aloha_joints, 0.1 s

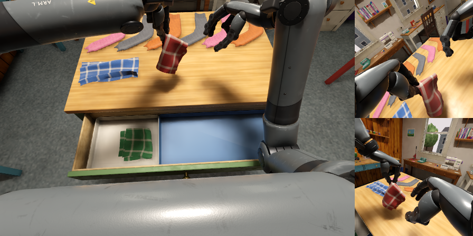R joints 21 13 4 130 47 -98 25, 524 -134 340, -3 53 -85, 95 29 15, 42, tips 17 18 124, 26 76 125, 6 76 125, -13 40 66. L joints 76 58 -69 119 59 -65 68, 575 10 327, -1 -11 -99, -95 31 -3, 0, tips 16 -36 124, 24 -49 125, 6 -48 124, -14 -43 56. Torso joints 589. Base. Head -3 63. Camera 113 -4 658, 45 -3 -89, -6 -100 0
[1.333, 1.018, -1.200, 2.083, 1.023, -1.139, 1.183, 0.00, 0.016, -0.036, 0.124, 0.024, -0.049, 0.125, 0.006, -0.048, 0.124, -0.014, -0.043, 0.056, 0.360, 0.235, 0.072, 2.273, 0.828, -1.714, 0.429, 0.44, 0.017, 0.018, 0.124, 0.026, 0.076, 0.125, 0.006, 0.076, 0.125, -0.013, 0.040, 0.066, 0.589, 0.000, 0.000, 0.000, -0.059, 1.098]

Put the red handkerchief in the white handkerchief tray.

[1.341, 0.994, -1.209, 2.085, 0.984, -1.205, 1.306, 0.00, 0.020, -0.060, 0.114, 0.023, -0.036, 0.119, 0.006, -0.038, 0.118, -0.013, -0.043, 0.056, 0.356, 0.255, 0.070, 2.245, 0.838, -1.671, 0.540, 0.44, 0.017, 0.018, 0.124, 0.026, 0.076, 0.125, 0.006, 0.076, 0.124, -0.013, 0.040, 0.066, 0.589, 0.000, 0.000, 0.000, -0.059, 1.098]
